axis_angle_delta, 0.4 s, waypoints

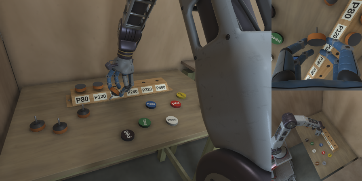R 842 10 91, 4 13 -99, 88 46 10, 45, tips 18 -30 147, 18 31 147, -18 16 144, -18 -16 144. Camera 223 207 465, 79 -35 -50, -38 -92 6

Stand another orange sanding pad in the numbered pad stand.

position: 6.6 -1.2 1.2; rotation: -0.73 -0.56 0.39 26.1; gripper: 3.0; thumb: 0.0 0.4 -0.1; index: 0.0 -0.5 -0.1; middle: 0.0 0.9 0.2; ring: 0.0 -0.9 0.2
